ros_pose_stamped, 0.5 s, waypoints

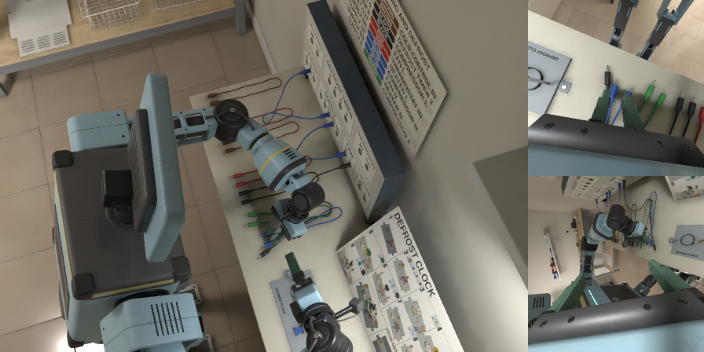R 407 -232 388, 2 84 -55, 23 -54 -81, 110. L 409 -16 55, -50 -9 -86, -17 99 0, 23. Base. Camera 257 -527 1623, 10 41 -91, 96 -29 -2
right_pose: {position: {x: 0.4067, y: -0.2320, z: 0.3875}, orientation: {x: -0.874, y: -0.098, z: -0.062, w: 0.472}}
right_gripper: {position: 0.1100}
left_pose: {position: {x: 0.4089, y: -0.0156, z: 0.0550}, orientation: {x: 0.081, y: -0.961, z: 0.023, w: 0.262}}
left_gripper: {position: 0.0227}
base: {forward: 0.0000, left: 0.0000, turn_left: 0.000}

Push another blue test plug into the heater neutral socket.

right_pose: {position: {x: 0.4059, y: -0.2323, z: 0.3880}, orientation: {x: -0.876, y: -0.098, z: -0.067, w: 0.468}}
left_pose: {position: {x: 0.3725, y: -0.0156, z: 0.0318}, orientation: {x: 0.062, y: -0.976, z: 0.015, w: 0.208}}
left_gripper: {position: 0.0197}
base: {forward: 0.0002, left: -0.0004, turn_left: 0.000}
